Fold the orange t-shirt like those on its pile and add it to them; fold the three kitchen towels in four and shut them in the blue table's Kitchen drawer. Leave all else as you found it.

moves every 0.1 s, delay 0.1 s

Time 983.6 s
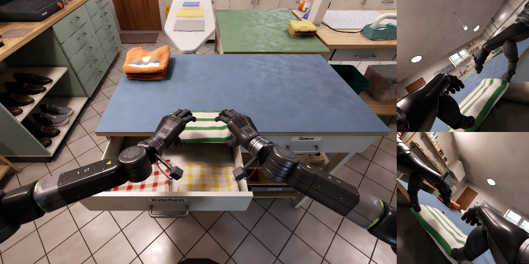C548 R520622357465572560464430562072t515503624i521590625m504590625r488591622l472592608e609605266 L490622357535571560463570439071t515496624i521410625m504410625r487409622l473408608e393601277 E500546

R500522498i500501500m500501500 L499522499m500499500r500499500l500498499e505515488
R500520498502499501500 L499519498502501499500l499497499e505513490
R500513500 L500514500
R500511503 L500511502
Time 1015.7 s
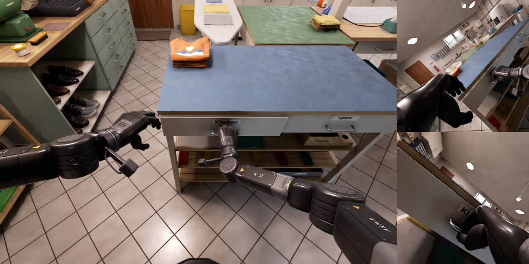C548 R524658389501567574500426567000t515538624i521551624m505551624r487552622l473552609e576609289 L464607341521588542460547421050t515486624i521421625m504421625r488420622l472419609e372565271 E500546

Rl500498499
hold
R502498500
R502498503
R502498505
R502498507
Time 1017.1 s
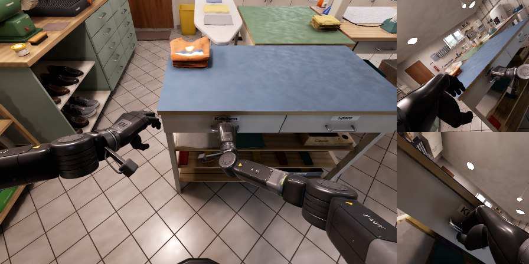C548 R524658394501567574500426567000t515538624i520551624m505550624r488552621l473551609e572608291 L464607341521588542460547421050t515486624i521421625m504421625r488420622l472419609e372565271 E500546

Rl501499500
hold
R502498500r501496498
hold
Rt500508498i500499500r501498499l500499500
Rt499500500i500499500m500499500r499500500l499500500
R502498499t500499500i500501500m500501500r499501500l500501500
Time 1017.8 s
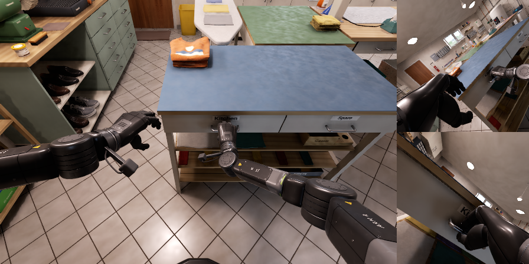C548 R524658394501567574500426567000t515537624i520551625m505550624r488552621l473552609e572608291 L464607341521588542460547421050t515486624i521421625m504421625r488420622l472419609e372565271 E500546

Rt500499500i500502500m500502500r500502500l500502500
R501498497t500500499i500503500m500503500r500503500
R501496494t500499499i500504500m500504500r500503500l500504500
R500493491t500492500i500511501m500511501r500508500l500509500
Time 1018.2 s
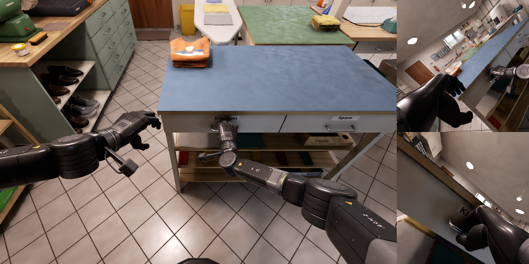C548 R524658393501567574500426567004t515534624i520553624m505553624r487555621l473553609e573608290 L464607341521588542460547421050t515486624i521421625m504421625r488420622l472419609e372565270 E500546

R501491490t500487500i500515501m500516502r500514500l499513500
R501490489t500495500i500506501m500507501r500507500l499509500
R500489488t500495500i500507500m499507500r500508500l500510500
R500487485t500499500
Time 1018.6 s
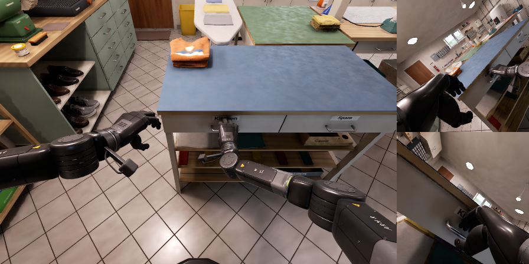C548 R524655390500567574500426567026t515524624i520565626m505566626r487566621l472566609e578608289 L464607341521588542460547421050t515486624i521421625m504421625r488420622l472419609e372565271 E500546

R501485484i500505500m500505500r501505500l500506500e516496496
R503483480500499500500t500499500i500504500m500503500l500504500e521494495
R505481477498497500500t500498500i500504500m500504500r500503500l500504500e527492494
R509480472497495500500t500496500i500505500m500505500r500505500l500505500e534490490
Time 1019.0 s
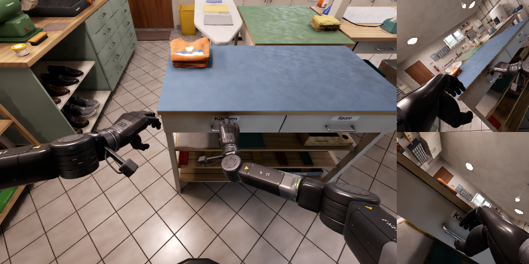C548 R525649383500567574500426567032t515523624i521570625m504570625r488571621l473573609e586606286 L464608341521588542460547421050t515486624i521421625m504421625r488420622l472419609e372565271 E500546

R513478468496494500500t500496500
R517477465496495500500t500496500i500504500m500504500r500504500l500504500
R519476464496495500500t500496500r500503500l500503500
R520475464496495500500t500495500i500504500m500504500r500504500l500504500e540479482
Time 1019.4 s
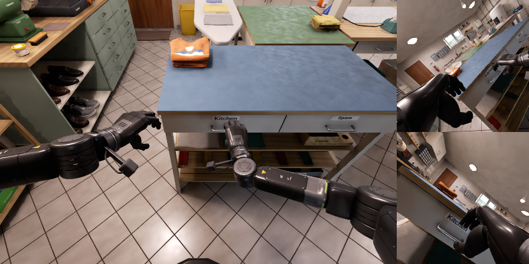C548 R529641371495571570495430571042t515519624i521575625m504576625r488576621l473578609e601601280 L464607341521588542460547421050t515486624i521421625m504421625r488420622l472419609e372565271 E500546

R520475466496494500500e538476482
R519475469496494499500t500496500i500504500m500504500r500503500l500503500e534474482
R517475472495494499500t500498500m500502500e531473482
R516474474494494499500t500498500i500503500m500503500r500503500l500503500e529471483
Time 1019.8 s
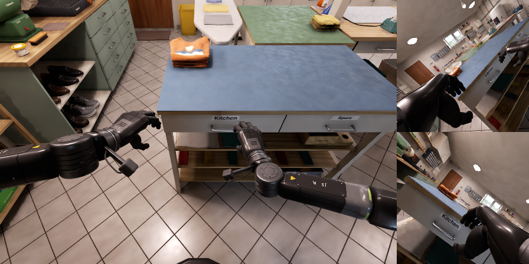C548 R537632358491575566489434574051t515514624i521580625m504580625r488580621l473582609e614591273 L464607341521588542460547421050t515486624i521421625m504421625r488420622l472419609e372565271 E500546

R516474475493493499500e527469483
R516473477494493499500t500497500i500502500m500502500r500503500l500502500
R516473478494493499500l500501500
R515473479494494499500t500497500i500502500m500502500r500502500l500502500
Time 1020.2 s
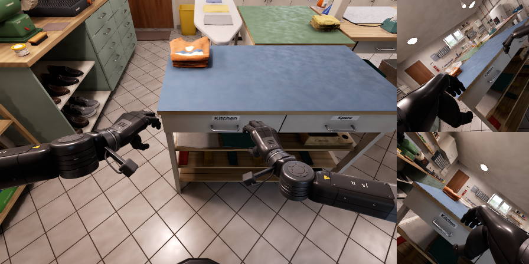C548 R543622348486580558481440578056t515512624i521582625m504582625r487583621l473585609e625579266 L464607341521588542460547421050t515486624i521421625m504421625r488420622l472419609e372565271 E500546

R515471480493494498500
R512477485495495499500
R507487492497497499500
hold
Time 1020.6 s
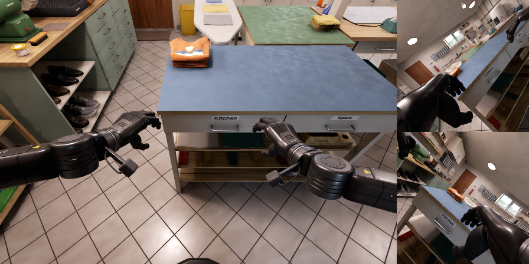C548 R548613341484584551474446581059t515509624i521584625m504584625r487584621l473587609e630570259 L464607341521588542460547421050t515486624i521421625m504421625r488420622l472419609e371565271 E500546

hold
hold
hold
R500499500
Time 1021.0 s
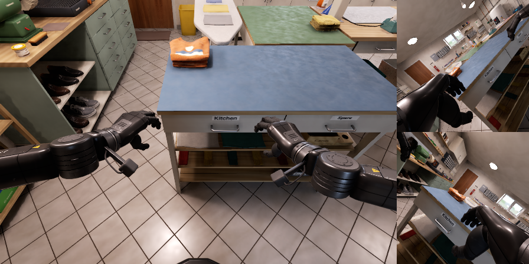C548 R548612341484585550474447581059t515509624i521584625m504584625r487584621l473587609e630570259 L464607341521588542460547421050t515486624i521421625m504421625r488420622l472419609e371565271 E500546

R500499501
hold
hold
hold
hold
